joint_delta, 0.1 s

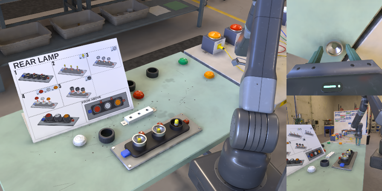R joints 33 46 94 0 39 -80, 416 -310 885, 0 0 -100, 73 -69 0, 68. Torso joints 504. Base. Camera -429 561 1700, 74 -32 -60, -38 -92 2

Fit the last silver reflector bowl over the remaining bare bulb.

R499505499500498500500
